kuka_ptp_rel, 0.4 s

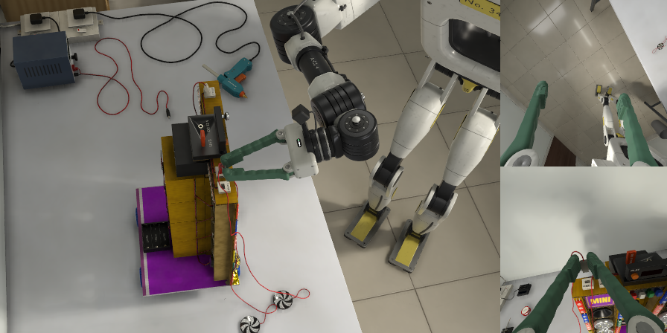R joints 103 17 -67 73 -8 -105 -95, 823 -298 575, 63 -73 -27, -76 -65 0, 12. L joints 160 -1 144 49 -82 115 72, 567 477 713, 4 0 -100, 0 -100 0, 124. Torso joints 515. Camera 1373 29 1580, -48 -25 -84, -53 85 5

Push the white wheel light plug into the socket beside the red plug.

R: PTP_REL {A1 -0.94, A2 0.08, A3 -1.21, A4 -0.08, A5 0.21, A6 0.45, A7 1.49}
R: GRIP(0.0)
